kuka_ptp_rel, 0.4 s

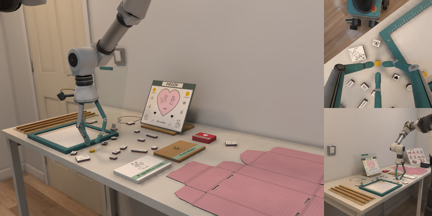R joints 48 100 -96 133 -123 52 -112, 161 -378 44, 1 0 -100, 92 -40 1, 25, tips 0 -19 200, 17 10 199, -17 10 200. Torso joints 497. Base. Camera -866 -535 394, 97 -10 -23, -11 -99 -4

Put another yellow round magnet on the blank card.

PTP_REL {A1 -0.23, A2 -0.67, A3 -0.34, A4 -0.42, A5 -0.84, A6 -0.47, A7 0.67}
GRIP(27.8)
SET_thumb({thumb_x 0.0, thumb_y -2.4, thumb_z 0.0})
SET_index({index_x 1.1, index_y 1.3, index_z 0.0})
SET_middle({middle_x -2.6, middle_y 1.2, middle_z 0.0})
